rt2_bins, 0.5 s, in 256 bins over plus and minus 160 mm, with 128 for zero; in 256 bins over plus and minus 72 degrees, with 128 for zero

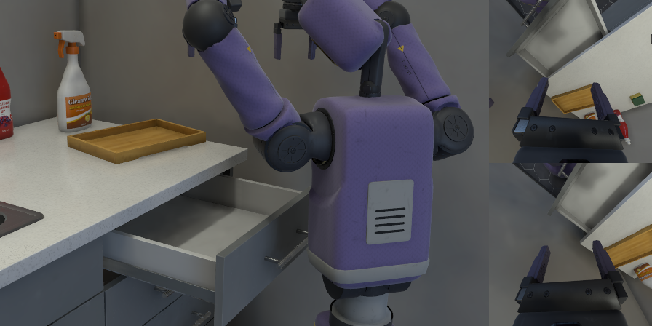R 325 44 1183, 0 0 -100, 0 100 0, 68. L 241 252 1200, 0 0 -100, 0 100 0, 68. Camera -925 551 1355, 91 -29 -30, -29 -95 4

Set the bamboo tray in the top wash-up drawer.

0 139 136 113 130 126 114 120 147 142 111 129 126 131 120
